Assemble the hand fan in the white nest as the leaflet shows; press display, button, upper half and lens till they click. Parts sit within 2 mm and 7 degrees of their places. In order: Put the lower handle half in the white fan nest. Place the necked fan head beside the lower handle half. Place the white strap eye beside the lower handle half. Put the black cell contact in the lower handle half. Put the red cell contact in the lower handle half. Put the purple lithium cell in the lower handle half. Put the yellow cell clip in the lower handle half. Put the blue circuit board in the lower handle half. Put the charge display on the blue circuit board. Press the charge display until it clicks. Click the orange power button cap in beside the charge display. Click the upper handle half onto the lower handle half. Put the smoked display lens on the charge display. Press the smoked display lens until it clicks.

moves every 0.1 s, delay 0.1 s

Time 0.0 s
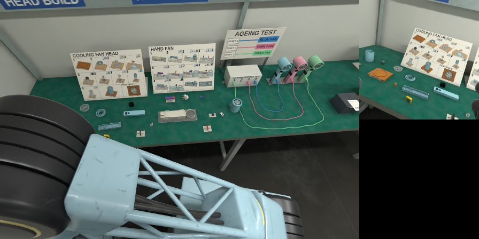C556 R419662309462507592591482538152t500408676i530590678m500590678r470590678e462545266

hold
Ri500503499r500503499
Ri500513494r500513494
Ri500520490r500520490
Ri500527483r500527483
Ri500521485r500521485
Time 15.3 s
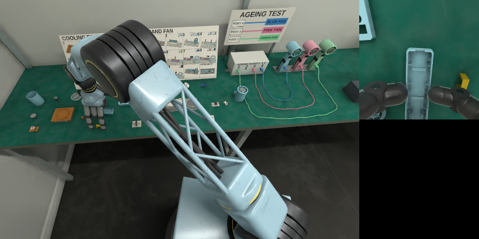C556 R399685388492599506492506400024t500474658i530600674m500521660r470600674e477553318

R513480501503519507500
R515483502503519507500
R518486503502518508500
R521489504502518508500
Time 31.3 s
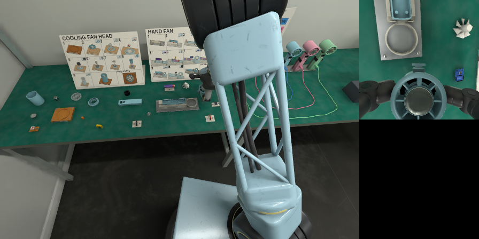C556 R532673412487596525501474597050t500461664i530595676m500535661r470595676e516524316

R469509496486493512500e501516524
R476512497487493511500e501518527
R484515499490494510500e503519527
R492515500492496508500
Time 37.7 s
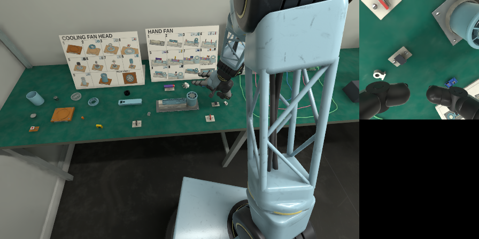C556 R550674409498594534419479554019t500477658i530621660m500519660r470621660e534518315

R526505500497482493500m500501500
R525507500493483495500i500502498r500502498e508507515
R523511501491484496500e503512520
R519514502490484497500e502515523
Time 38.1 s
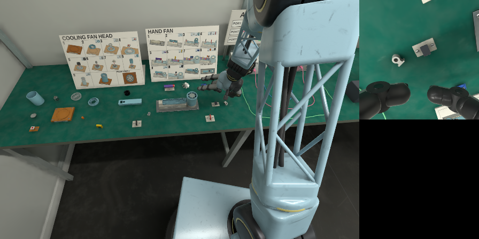C556 R561676409499596529406489533020t500477658i530625657m500520660r470625657e540519319

R516517501489484497500
R514518501488484498500
R508519501489485498500
R505518501490487499500
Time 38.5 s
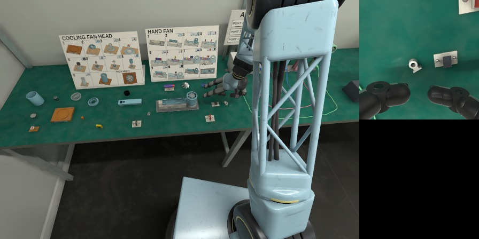C556 R567682409498599515401496512020t500477658i530625657m500520660r470625657e541526329

R502515501492490499500
R501512501493492499500
R501510501496495499500
R500508501498497499500
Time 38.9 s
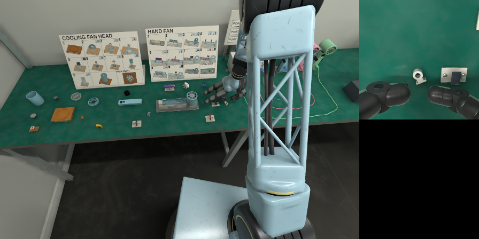C556 R569688409498600502400498496020t500477658i530625657m500520660r470625657e541532337

R500505500
R500503499
hold
hold
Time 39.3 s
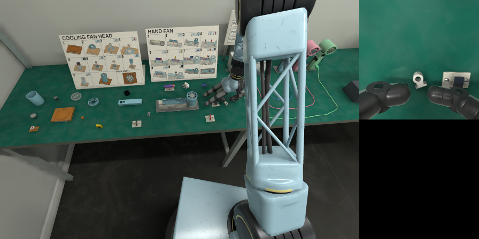C556 R569691409499600500400499493020t500477658i530625657m500520660r470625657e541534339

hold
R500504500500501500500
R500509500
R499514500
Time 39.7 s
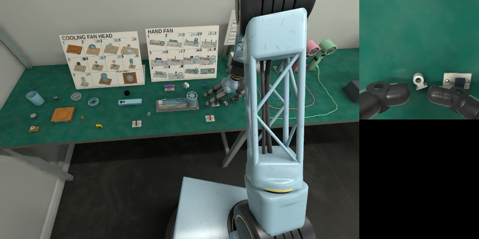C556 R569692409499600500400499494020t500477658i530625657m500520660r470625657e541534339

R499514500
R499511500
R500507500
hold
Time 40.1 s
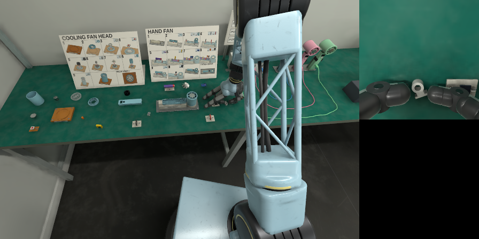C556 R568697409499600500400499494020t500477658i530625657m500520660r470625657e541537342

R500501500
hold
Rt500504500m500497500
Rt500505500m500495500
Rt500505500
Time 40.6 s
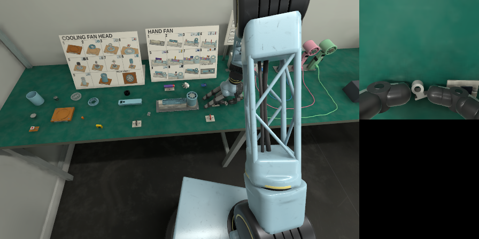C556 R568698409499600500400499494017t500479658i530625657m500519660r470625657e542538342

Rt500504500m500495500
Rt500503500m500495500
Rt500503500m500495500
Rt500500499m500499499
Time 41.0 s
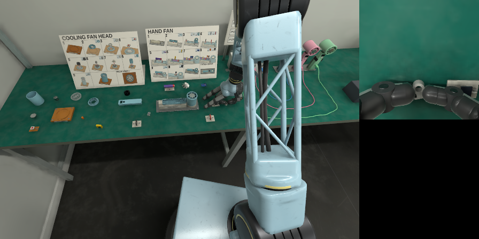C556 R568697409499600500400499494008t500483659i530625657m500514660r470625657e542538342

Rt500501498i500496504m500497498r500496504
Ri500493506r500493506
Rt500502499i500493506m500496499r500493506
Ri500495504r500495504
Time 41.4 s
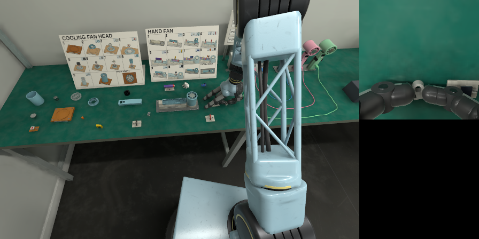C556 R568697409499600500400499494008t500482658i530620661m500514660r470620661e542538342

Ri500495503r500496503
Ri500496503m500497498r500496503
Ri500495503r500496503
R501498500
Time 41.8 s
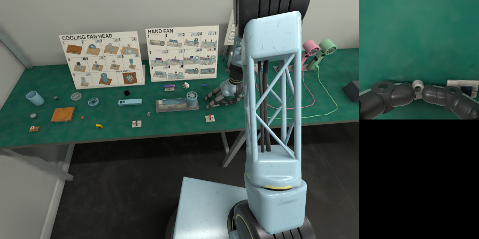C556 R568697409499600500400499494008t500482658i530614665m500513661r470615665e542538342

R501495500e497498498
R500489499500501500500e496495495
R499485499501502500500e496491491
R499482499503505500500e497487486
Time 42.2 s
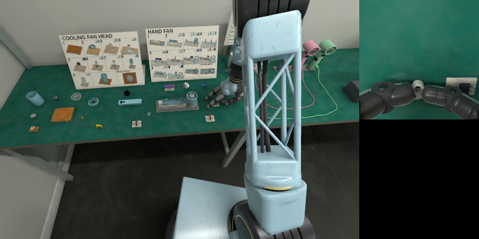C556 R569695409499600500400499495008t500482658i530611667m500513660r470613666e541537341

R499479499505509500500e496485482
R497475499507512500500
R493472499509515500500
R488471498510516501500
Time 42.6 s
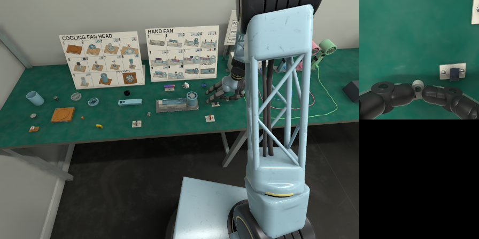C556 R568686409499600508400498508008t500482658i530611667m500513660r470613666e539531334

R482472498510517502500
R476476498510517503500
R471482498509517504500
R466489497508517506500e487489478
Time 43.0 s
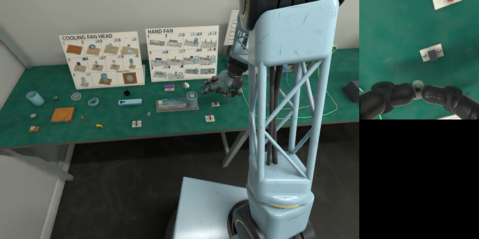C556 R558675409500597524406491534008t500482658i530611667m500513660r470613666e535520319

R464494498508517507500
R462498498506518508500
R462499498504518508500
R461500498501518509500
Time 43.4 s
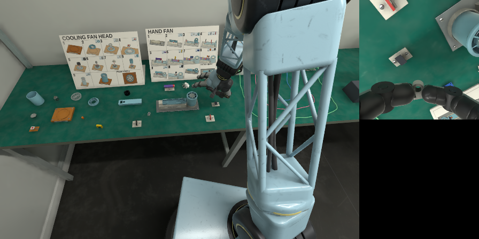C556 R543673408497595533420479555008t500482658i530611667m500513660r470613666e530518313

R460500499500517509500
R461500499499517509500e476504493
R461500499499518509500e474504493
R460500498498518509500e475505492
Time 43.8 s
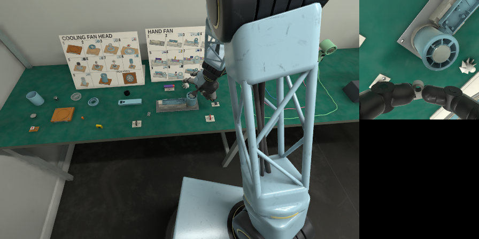C556 R530673408494594533436471571008t500482658i530611667m500513660r470613666e523519311

R461500498498518509500e476505493
R461500498498518509500e476506492
R460499499498518509500e475506492
R461500499496517508500e470510492
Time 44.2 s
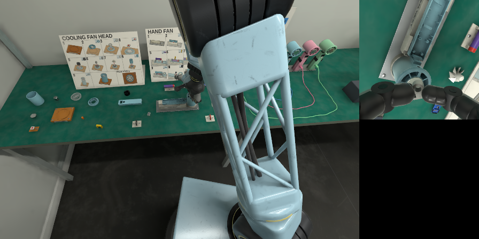C556 R512673407491594533464466587008t500482658i530611667m500513660r470613666e510522307

R462500499494517507500
R462499499492517505500
R463499500490517504500
R464500500489518502500
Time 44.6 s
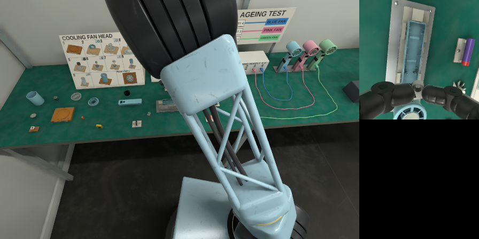C556 R498673407490596526486472595008t500482658i530611667m500513660r470613666e499526305

R464502500489518501500
R465505500490518500500e461529498
R467508500490517499500e463531501
R471513500491516498500e467532505
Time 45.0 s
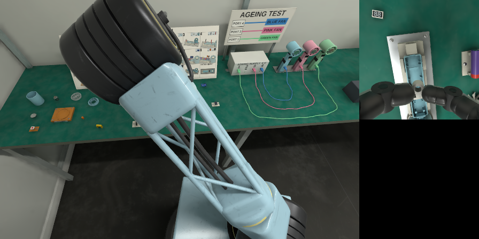C556 R484674406494599514511487598008t500482658i530611667m500513660r470613666e484536303

R477517500491514498500e474530508
R486518500493511498500
R493517501495509498500
R498514501497506499500
